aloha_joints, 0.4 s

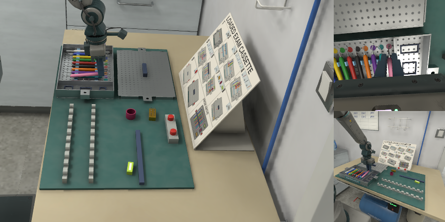R joints -41 32 -30 116 27 32 -6, 517 126 61, 12 0 -99, -2 -100 0, 10. Torso joints 579. Base. Camera 492 -1229 949, 16 78 -61, 99 -12 10
[-0.713, 0.552, -0.530, 2.028, 0.464, 0.554, -0.107, 0.09, 0.579, 0.000, 0.000, 0.000]

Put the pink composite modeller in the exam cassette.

[-0.692, 0.582, -0.502, 2.033, 0.490, 0.518, -0.119, 0.00, 0.579, 0.000, 0.000, 0.000]
